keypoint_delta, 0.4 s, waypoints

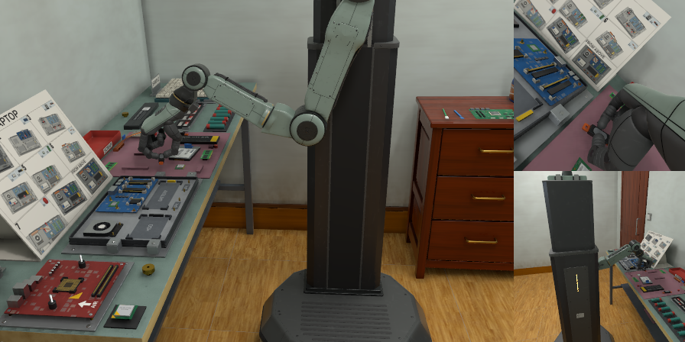R -302 582 1390, 0 100 0, -99 0 -10, 3, tips 23 40 128, 24 70 131, 8 53 76, -13 50 68. Base. Camera 618, -1 41 91, 100 4 0

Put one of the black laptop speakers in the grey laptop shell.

R517486469500500495509501497t501504498i501497498m500501499r499502499 B500500500
